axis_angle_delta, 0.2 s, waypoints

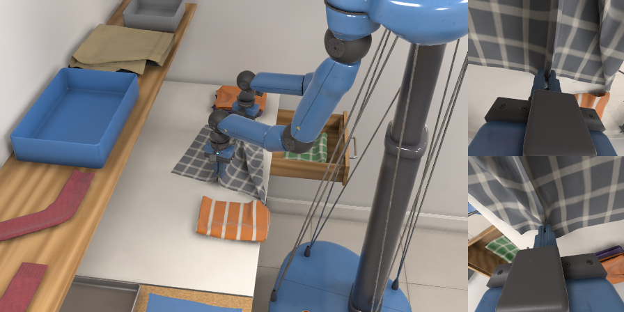R 464 -215 807, 0 0 -100, 99 -14 0, 2. L 468 59 806, 0 0 -100, -100 9 0, 10. Base. Camera -54 1507 2083, 24 -75 -62, -95 -32 2

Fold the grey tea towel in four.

right position: 0.0 -0.1 0.1; gripper: 0.0
left position: 0.0 0.0 0.2; rotation: 0.46 0.82 -0.34 0.1; gripper: 0.6
base: 0.0 0.0 0.0
